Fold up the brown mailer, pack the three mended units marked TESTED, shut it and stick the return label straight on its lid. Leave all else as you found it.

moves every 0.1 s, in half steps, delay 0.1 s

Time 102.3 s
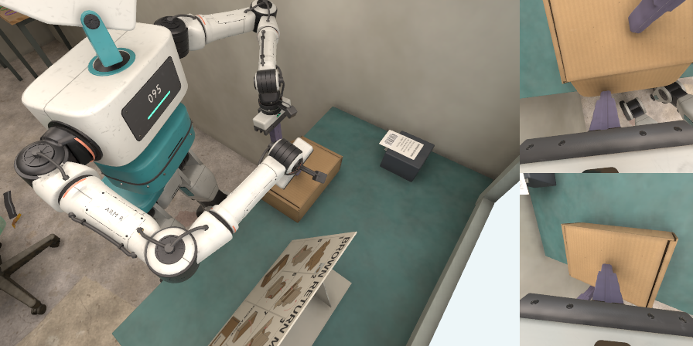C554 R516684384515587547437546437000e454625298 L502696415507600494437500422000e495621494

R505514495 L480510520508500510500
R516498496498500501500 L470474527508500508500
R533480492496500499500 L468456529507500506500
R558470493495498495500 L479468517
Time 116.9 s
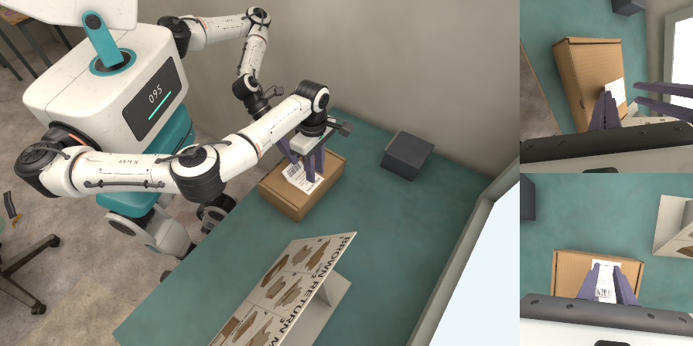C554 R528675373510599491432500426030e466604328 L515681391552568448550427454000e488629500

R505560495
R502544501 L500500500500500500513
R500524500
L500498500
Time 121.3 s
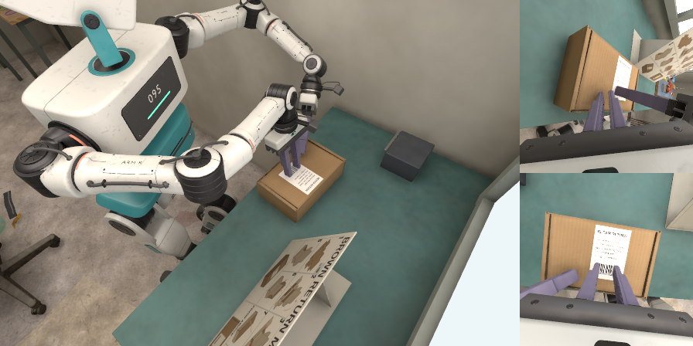C554 R512686387511599490432500426030e467609330 L521684402481566427483425436012e485622505

R490460497502500501540 L502466501502498501528
R475446483500500500500 L506446508
R457442468 L509436515501500498540
R445442450 L508428517502500499539e496468509
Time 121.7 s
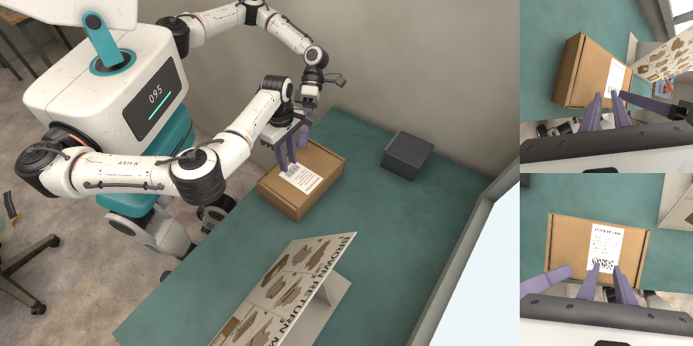C554 R507675384511599490433500426038e465603323 L522674403482567428483425435043e484619507

R434448435 L509424515500500500500
R427458423 L506430510
R430468421 L502448507
R440476430 L501474502
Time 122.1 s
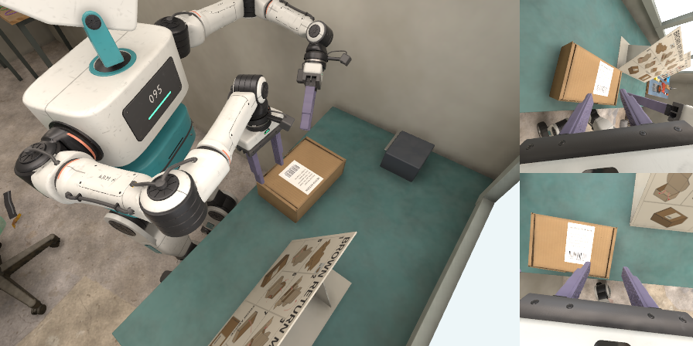C554 R494666370512599491433501426070e460598309 L523660406482567428483426435060e483614509

R454484448
R478492474
hold
R500502500
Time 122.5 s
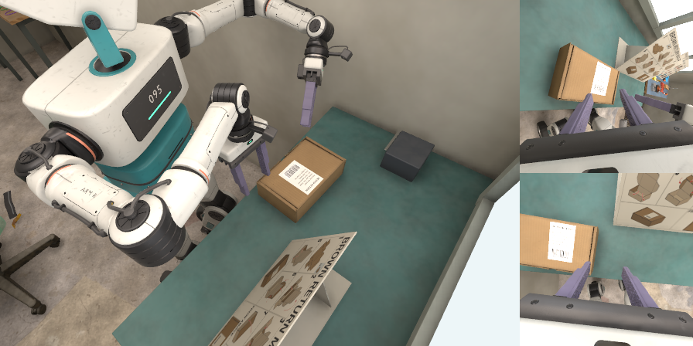C554 R487663361511599491433500426070e454596297 L523658406482567428483425435060e483614509

hold
hold
hold
hold
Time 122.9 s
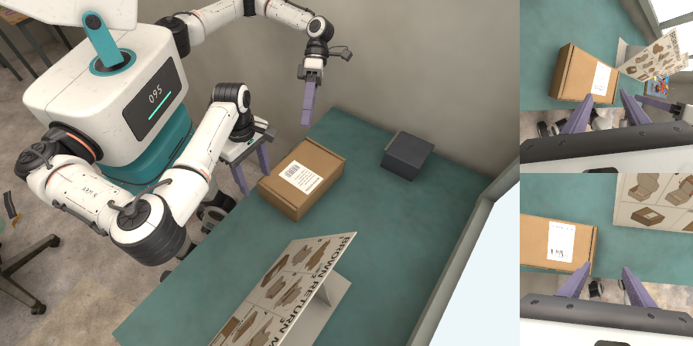C554 R487663361511599490433500426070e454596297 L523658406482567428483425435060e483614509

hold
hold
hold
hold
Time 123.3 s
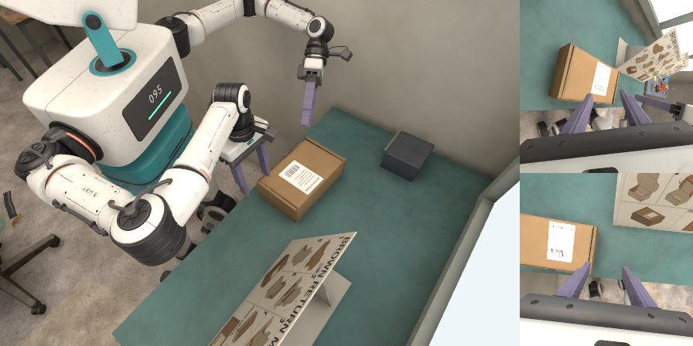C554 R487663361510599490433500426070e454596297 L523658406482567428483425435060e483614509

done
